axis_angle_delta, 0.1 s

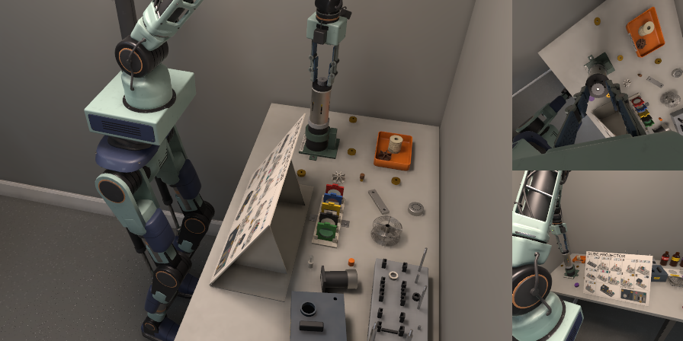R 476 238 268, 0 1 -100, 97 -23 0, 41. Base. Camera 697 -1123 1109, -22 71 -66, 95 30 0

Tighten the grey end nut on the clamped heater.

rotation: 0.00 0.00 1.00 27.0
base: 0.0 0.0 0.0
